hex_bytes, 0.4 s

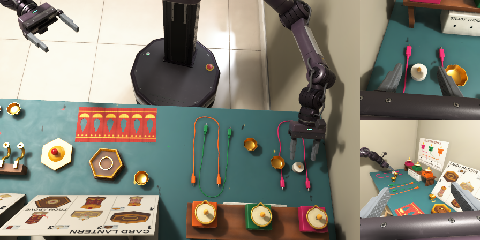R -351 906 646, 77 7 -64, -62 -21 -76, 110. L 449 1169 349, -4 62 -78, -100 0 5, 62. Camera 2035, 2 92 38, 100 -2 0

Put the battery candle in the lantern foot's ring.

7FD8048038008008000007267EE9E38008008006FC
